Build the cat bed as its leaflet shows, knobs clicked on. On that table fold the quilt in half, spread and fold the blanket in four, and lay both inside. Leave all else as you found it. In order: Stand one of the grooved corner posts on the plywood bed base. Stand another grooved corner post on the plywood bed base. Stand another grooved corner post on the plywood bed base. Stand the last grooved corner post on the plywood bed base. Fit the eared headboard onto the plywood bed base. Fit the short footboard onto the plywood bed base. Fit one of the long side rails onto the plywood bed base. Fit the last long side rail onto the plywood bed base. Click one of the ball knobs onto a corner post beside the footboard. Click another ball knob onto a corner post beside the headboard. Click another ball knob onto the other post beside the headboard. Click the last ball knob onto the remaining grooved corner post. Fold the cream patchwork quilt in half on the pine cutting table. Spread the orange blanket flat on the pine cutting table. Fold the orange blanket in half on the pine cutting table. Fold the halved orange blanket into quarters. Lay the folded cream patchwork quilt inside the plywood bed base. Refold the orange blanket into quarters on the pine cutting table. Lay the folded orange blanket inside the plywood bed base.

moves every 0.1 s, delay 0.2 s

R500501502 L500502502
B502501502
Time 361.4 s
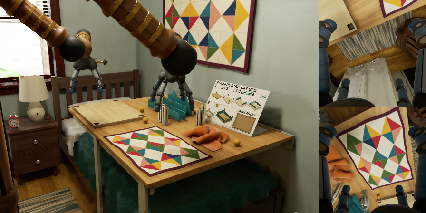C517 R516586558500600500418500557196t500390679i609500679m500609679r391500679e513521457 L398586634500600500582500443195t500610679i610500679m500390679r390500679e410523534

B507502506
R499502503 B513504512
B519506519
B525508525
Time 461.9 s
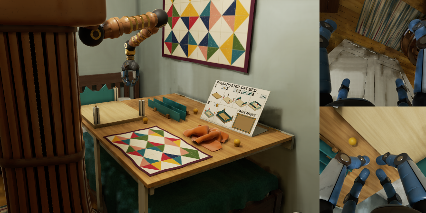C517 R454607754499600500451500587028t500476679i524500678m500524679r476500679e502490673 L246649721500600500598500520195t500610679i610500679m500390679r390500679e330586659

R548505496500515500500e512504485
R548505496500515500500e511503485
R547505496500515499500e510505486
R547506496500515499500e509507488
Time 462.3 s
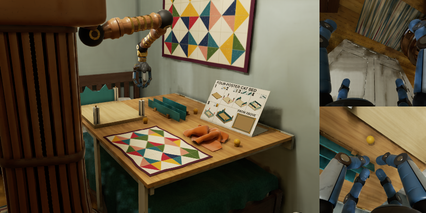C517 R476609753499600500473500596028t500476679i524500678m500524679r476500679e508492664 L246649721500600500598500520195t500610679i610500679m500390679r390500679e330586659

R547506496500515499500e508507489
R547505496501515499500e507506490
R548505496501515500500e506507492
R548505496500515500500
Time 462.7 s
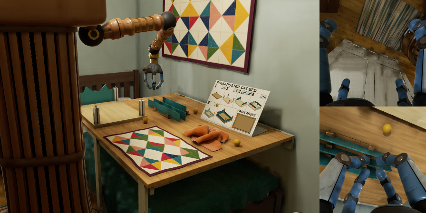C517 R497611751500600500496500600028t500476679i524500678m500524679r476500679e512495658 L246649721500600500598500520195t500610679i610500679m500390679r390500679e329586659

R547506495500515499500
R545512495500514499500e503514498
R542517496501511499500e502517500
R531524496501506499500e501521502
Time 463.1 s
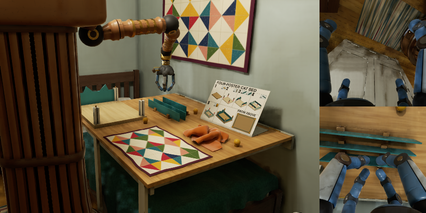C517 R519615749499600499519501598028t500476679i524500678m500524679r476500679e515500654 L246649721500600500598500520195t500610679i610500679m500390679r390500679e329586660

R521528495e500523504
R512524496e498517506
R507517497e498512504
R503507498
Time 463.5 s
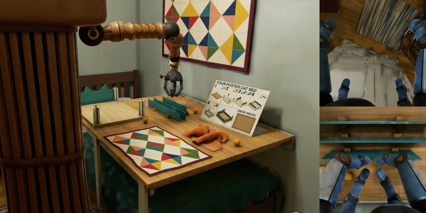C517 R530626747499600500524501597028t500476679i524500678m500524679r476500679e516509655 L246649721500600500598500520195t500610679i610500679m500390679r390500679e329586660

hold
R499501498
hold
hold
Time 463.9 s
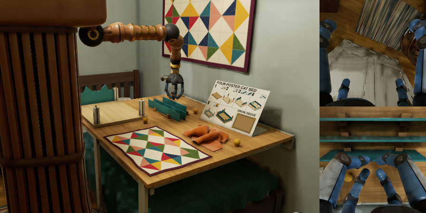C517 R531628747500600500524500597028t500476679i524500678m500524679r476500679e516510654 L246649721500600500598500520195t500610679i610500679m500390679r390500679e329586660

R499504499
R498509499
R498515499
R499518499
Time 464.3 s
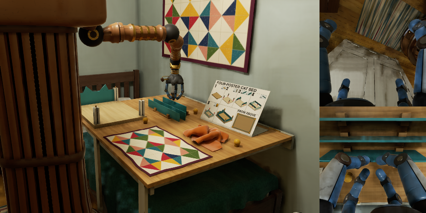C517 R531630747500600500524500597028t500476679i524500678m500524679r476500679e516512655 L246649721500600500598500520195t500610679i610500679m500390679r390500679e329586660

R499520499
R499520499e495512507
R498516499
R498511499
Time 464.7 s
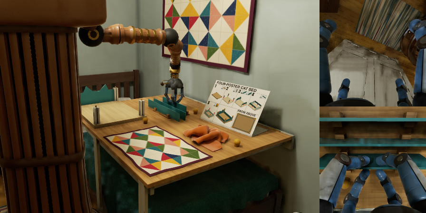C517 R531639747500600500524500597028t500476679i524500678m500524679r476500679e514518657 L246649721500600500598500520195t500610679i610500679m500390679r390500679e329586660

R499505499
hold
R499499498500501500500
hold
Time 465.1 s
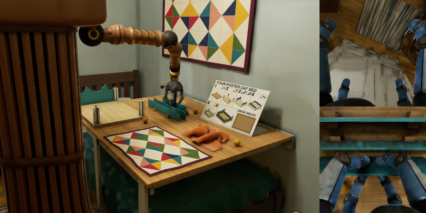C517 R530642747500600500524500597028t500476679i524500678m500524679r476500679e514520657 L246649721500600500598500520195t500610679i610500679m500390679r390500679e329586660

hold
Rt500503500i498500501m500498501r503500500
Rt500505500i496500501m500496501r505500500
Rt500505500i495500500m500495500r506500500
Rt500505500i494500500m500494500r506500500
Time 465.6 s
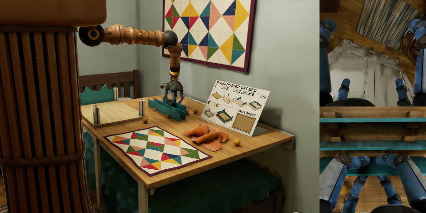C517 R530642747500600500525500597025t500479679i523500679m500523680r478500679e514520657 L246649721500600500598500520195t500610679i610500679m500390679r390500679e329586660

Rt500505500i494500500m500494500r506500500
Rt500505500i494500500m500494500r506500500
R499500499t500501499i493500499m500493499r502500499
Rt500502499i497500498m501497498r504500498
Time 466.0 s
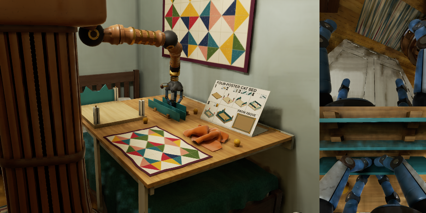C517 R530642747500600500525500597013t500484680i516500680m499517680r483500680e514520657 L246649721500600500598500520195t500610679i610500679m500390679r390500679e329586660

Rt500511494i485500491m501485491r517499490
Rt500520488i473501482m501473482r529499481
Rt500525484i466502475m501466475r536498474
Rt500523484i469503477m502467475
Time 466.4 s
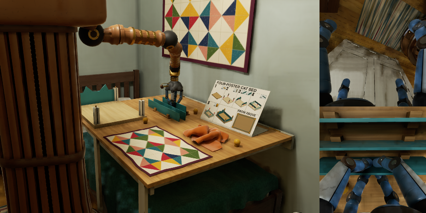C517 R530642747500600500525500597007t500487678i512498678m498513678r487502679e514520657 L246649721500600500598500520195t500610679i610500679m500390679r390500679e329586660

Rm503468476r534496475
hold
Rt500522485
hold
Ri471504478r533495475
R499499499
R499498499
Ri471505478m504468476r533494475
hold
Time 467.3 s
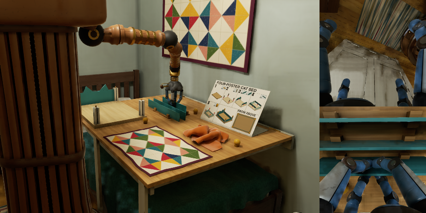C517 R530642747500600500525500597005t500488678i511498677m498513678r487502678e514520657 L246649721500600500598500520195t500610679i610500679m500390679r390500679e329586660

hold
R499496499
R499492499t499522485i471506478r533493475
R500486499
R500482498
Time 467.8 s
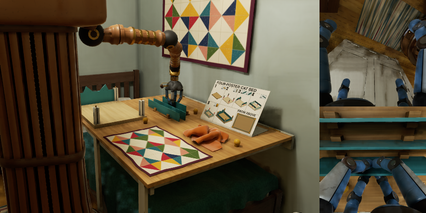C517 R530640747500600500525500597005t500488678i511498677m498513678r487502678e514519657 L246649721500600500598500520195t500610679i610500679m500390679r390500679e329586660

R499479498t499522485i471507479r533492475e501485500 Le501498502
R497477498
R498475498
R497476497t499522485m505468476r534491475
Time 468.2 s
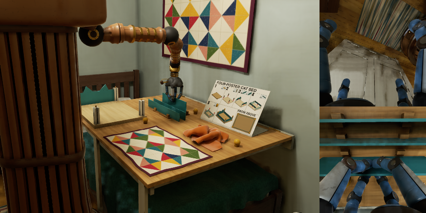C517 R530633747500600500524500597005t500488678i511499677m498513678r487502678e515514656 L246649721500600500598500520195t500610679i610500679m500390679r390500679e329586660

R497476497
R496477497e499483501
R497478497t499522485i471508479r534490475e499484500
R497481498t499522485e499489501
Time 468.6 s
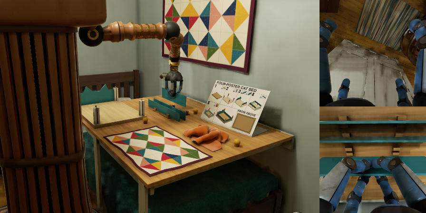C517 R529621746500600500525500597005t500488678i511499677m498513678r487502678e516505653 L246649721500600500598500520195t500610679i610500679m500390679r390500679e329586660

R498486497t499522485i472509479
R498491497t499522485r534489474
R499495499t499522485
R499498499t498522485
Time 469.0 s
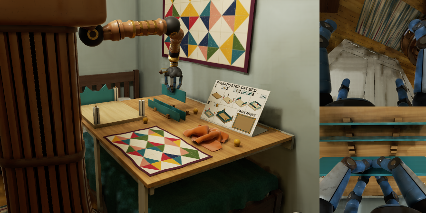C517 R528615746500600500525500597005t500488678i511499677m498513678r487502678e517500651 L246649721500600500598500520195t500610679i610500679m500390679r390500679e329586660

Rt498522485m506468476
Rt498522485i472510479r534488474
R498499499500499500500t498522485
R495497497500498500500t498522485
R490495494500496500500t498522485
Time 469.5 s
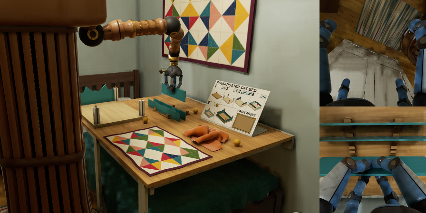C517 R528614746500600500524500597005t500488678i511499677m498513678r487502678e517500651 L246649721500600500598500520195t500610679i610500679m500390679r390500679e329586660

R485491490500494500500t498522485i472511479r534487474
R479489488500491500500t498522485
R475487486500489500500t498522484e500483494
R472485485500488500500t498522484
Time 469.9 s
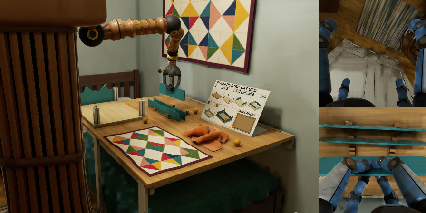C517 R523612743500600500517500599005t500488678i511499677m498513678r487502678e518496648 L246649721500600500598500520195t500610679i610500679m500390679r390500679e329586660

R471484484500488500500t498522484
R471486483500488500500t498522485m507468476r534486474
R472487484500488500500t498522485i472512480e499485493
R473490484499487501500t498522485e498486496
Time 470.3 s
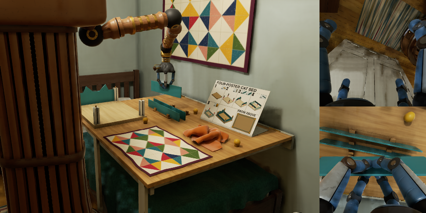C517 R511605737501600500499500600005t500488677i511499677m498513678r487502678e518488642 L246649721500600500598500520195t500610679i610500679m500390679r390500679e329586660

R475494483499487501500t498522484i472512479
R475498482500488501500t498522484r534485473
R476500483500488500500t498522484
R477500483499488500500t498523484i472513479e499494498
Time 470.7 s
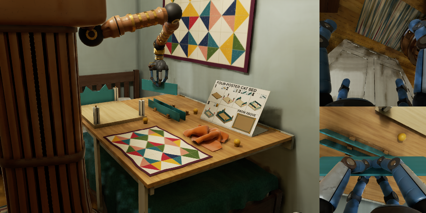C517 R499602731501600500479500598005t500488677i511499677m498513678r487501678e518483639 L246649721500600500598500520195t500610679i610500679m500390679r390500679e329586660

R477500483499488501500t498523485e499494498
R477500483500488501500t498523485e499495498
R476499483500487500500t497523485r534484473
R476499482500487500500t497523484
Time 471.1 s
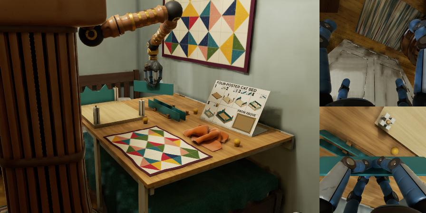C517 R489602724500600500461500592005t500488677i511499677m498513678r487501678e518480637 L246649721500600500598500520195t500610679i610500679m500390679r390500679e329586660

R477500482500488500500t497523484i472514479m508468476
R477500482499488500500t497523485
R477500483499488500500t497523485e498495502
R476500483500488500500t497523484i473514479e497494503
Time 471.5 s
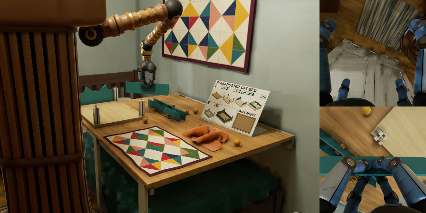C517 R480602718501600501446500584005t500488678i511499677m498513678r487501678e518479635 L246649721500600500598500520195t500610679i610500679m500390679r390500679e330586660

R476500482500487500500t497523484r534483473e498495502
R476500482500487501500t497523484e498496502
R477500483500488501500t497523484
R477500483499488500500t497523484i473515480
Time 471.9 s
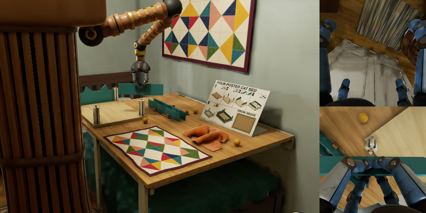C517 R468602710501600500429500570005t500488678i511499677m498513678r487501678e517476636 L246649721500600500598500520195t500610679i610500679m500390679r390500679e329586660

R476500483499488500500t497523484
R476500482500488500500t497523484m509468476
R476500482500488500500t497523484
R476500482500488500500t497523484e504514501
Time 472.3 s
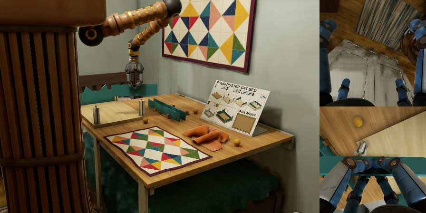C517 R458602703501600500417501555005t500488678i511499677m498513678r487501678e516476637 L246649721500600500598500520195t500610679i610500679m500390679r390500679e330586660

R477500483500487500500t497523484e505516501
R478501483500487501500t497523484i473516480
R477501483499488500500t497523484
R477502483499489500500t497523484
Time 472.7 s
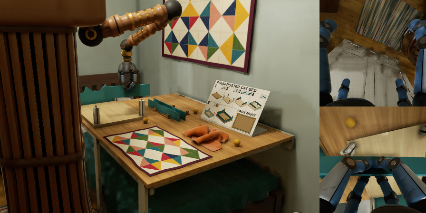C517 R447601696501600501407500538005t500488678i511499677m498513678r487501678e517481639 L246649721500600500598500520195t500610679i610500679m500390679r390500679e330586660

R481507484500491500500t497523484
R488513484500495500500t496523484
R494514487t496523484
R497511491t496523484
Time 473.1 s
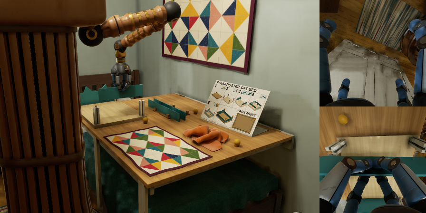C517 R439603690501600500403501524005t500488678i511499677m498513678r487501678e516483643 L246649721500600500598500520195t500610679i610500679m500390679r390500679e330586660

R498506495t496523484i473517480m510468475e499500503
Rt496523484
Rt496523484
Rt496523484
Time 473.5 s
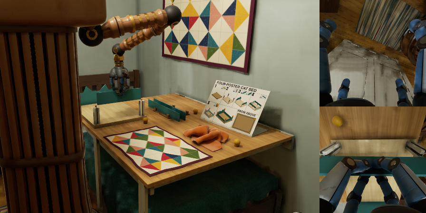C517 R438608686501600500403501523005t500488678i511499677m498513678r487501678e517487644 L246649721500600500598500520195t500610679i610500679m500390679r390500679e330586660

Rt496523484
Rt496523484
R500501499t496523484
R500502499t496523484
Rt496523484
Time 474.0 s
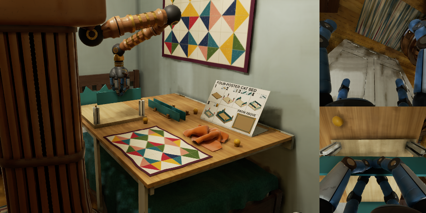C517 R438608687501600500403501523005t500488678i511499677m498513678r487501678e517486644 L246649721500600500598500520195t500610679i610500679m500390679r390500679e330586660

Rt496523484
Rt496523484
Rt496523484m511468476
R499500498501499500500t496523484
R499501498t496523483m511468475
R499503498500499500500t496523483
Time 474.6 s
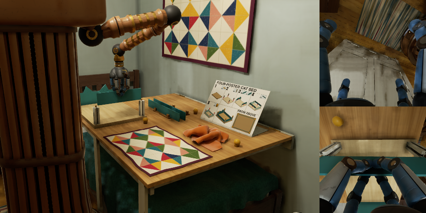C517 R438608687501600500403500522005t500488678i511499677m498513678r487501678e517487644 L246649721500600500598500520195t500610679i610500679m500390679r390500679e330586660

R498504499500499500500t496523484
R498504499500499500500t496523484
R499503499500499500500t496523484
Rt495523484
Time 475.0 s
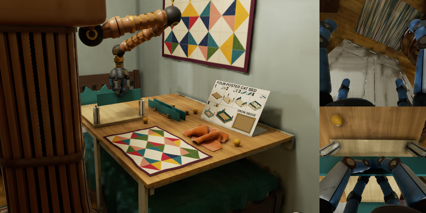C517 R437609686500600500402500521005t500488677i511499677m498513678r487501678e517488644 L246649721500600500598500520195t500610679i610500679m500390679r390500679e330586660

Rt495523484
Rt495523484
Rt495523484m512467475
Rt495523484
R499501499t495523484
R498502499t495523484
R498503499t495523484
R499504498t495523484
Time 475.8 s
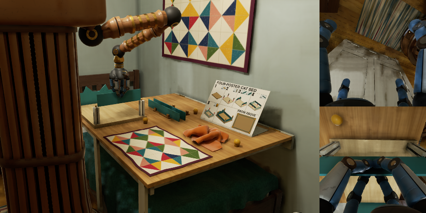C517 R437610687500600500402500521005t500488677i511499677m498513678r487501678e517489645 L246649721500600500598500520195t500610679i610500679m500390679r390500679e330586660

R500504498t495523484
R500504499t495523484
R499504499t495523484
R499505499t495523484
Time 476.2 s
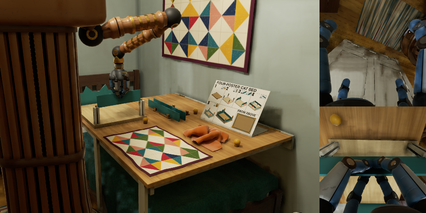C517 R437612686500600500402500521005t500488677i511499677m498513678r487501678e517490645 L246649721500600500598500520195t500610679i610500679m500390679r390500679e330586660

R499504499t495523484
R499503499t495523484
Rt495523484
R499501498t495523484m513467475
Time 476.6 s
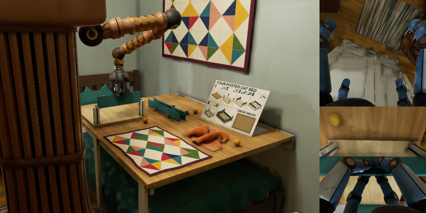C517 R437614687500600500402500521005t500488677i511499677m498513678r487501678e517492646 L246649721500600500598500520195t500610679i610500679m500390679r390500679e330586660

Rt495523484
Rt495523484
Rt495523484
R499501499t495523484
R499503499t495523484
R499506499t495523484
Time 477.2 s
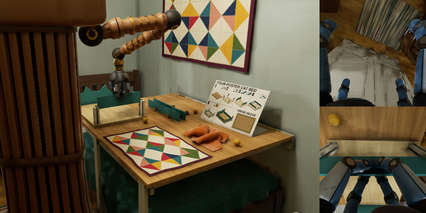C517 R437614687500600500402500521005t500488677i511499677m498513678r487501678e517492646 L246649721500600500598500520195t500610679i610500679m500390679r390500679e330586660

R499509498t494523484
R499511499501499500500t494523484
R500512499t494523484
R500513498t494523484
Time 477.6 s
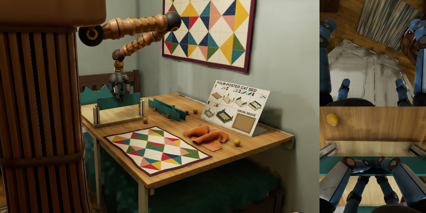C517 R437617686500600500402500520005t500488677i511499677m498513678r487501678e518495647 L246649721500600500598500520195t500610679i610500679m500390679r390500679e330586660

R499514498t494523484
R499514499t494523484
R499513499t494523484
R499513499t494523484
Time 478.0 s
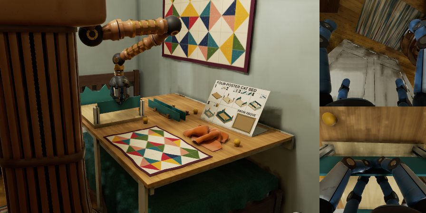C517 R437623686500600501402500520005t500488677i511499677m498513678r487501678e518500647 L246649721500600500598500520195t500610679i610500679m500390679r390500679e330586660

R499514499t494523484e499506505
R500514499t494523484m514467475
R500513499t494523484
R499513498t494523484
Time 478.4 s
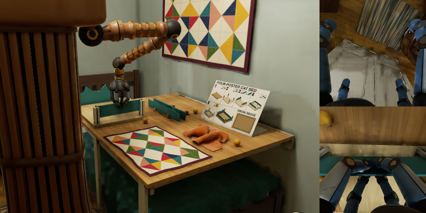C517 R437630687500600501402500520005t500488677i511499677m498513678r487501678e518506649 L246649721500600500598500520195t500610679i610500679m500390679r390500679e330586660

R499514499500500500500t494523483m514467474r534483472
R499513499t494523483
R499511499t494523484
R499509499t494523484
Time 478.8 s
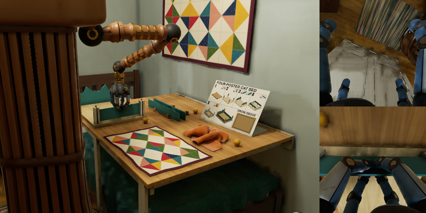C517 R437636687500600500402500520005t500488677i511499677m498513678r487501678e518510650 L246649721500600500598500520195t500610679i610500679m500390679r390500679e330586660

R500506499t494523484
R500504499t494523484
Rt494523484
Rt494523484
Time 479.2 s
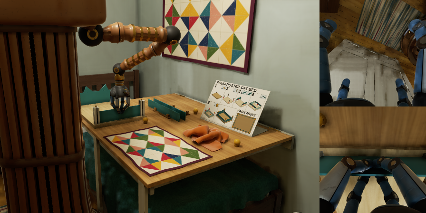C517 R437638687500600501402500520005t500488677i511499677m498513678r487501678e518514650 L246649721500600500598500520195t500610679i610500679m500390679r390500679e330586660

Rt494523484
Rt494523484
R500503499t497512493i485507491m505482489r520491488
R500501499t500499500i499500500m500499500r501500500
R500500499i501500500m500501500r499500500
Rt500499500i502501500m501501500r499500500
Rt500499499i502501499m501501499r499499499
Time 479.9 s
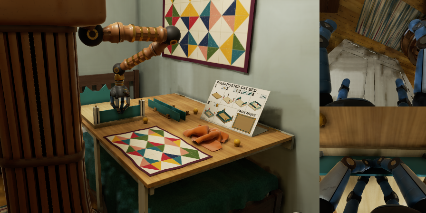C517 R437638687500600500402500520008t500486678i512498678m497514679r486502679e518513650 L246649721500600500598500520195t500610679i610500679m500390679r390500679e330586660

Rt500498499i502501499m501502499r498499499
Rt500491500i510501500m502508499r492498499
Rt500490501i512502501m503510500r490498500
Ri509501502m502508501r493498501
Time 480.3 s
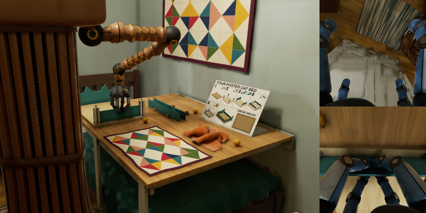C517 R437638687500600501402500520016t500482677i516499677m498517678r483501678e518513650 L246649721500600500598500520195t500610679i610500679m500390679r390500679e330586660

Rt500499501i503501501m501503501r497499501
Ri500500501m500500501
R499495499
R499486499
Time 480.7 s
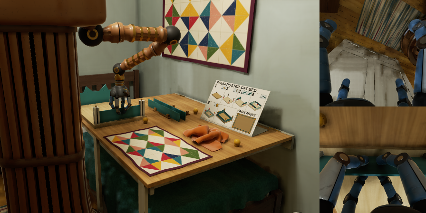C517 R437638687500600501402500520030t500475679i524500679m500525678r476500679e518513650 L246649721500600500598500520195t500610679i610500679m500390679r390500679e330586660

R499475498
R499465498
R499459499
R499457499e497456494
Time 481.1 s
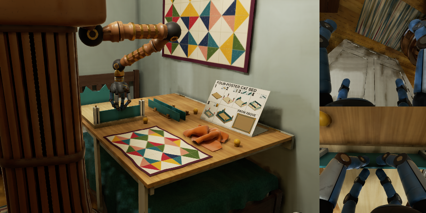C517 R437627687500600501402500520028t500476679i524500679m500524679r476500679e518504648 L246649721500600500598500520195t500610679i610500679m500390679r390500679e330586660

R499463499e496460494
R498472499
R499483499
R500493499
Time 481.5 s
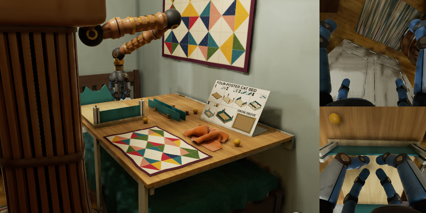C517 R437611687500600501402500520028t500477679i524500679m500524679r476500679e517489645 L246649721500600500598500520195t500610679i610500679m500390679r390500679e330586660

hold
hold
R505501503
R512500508
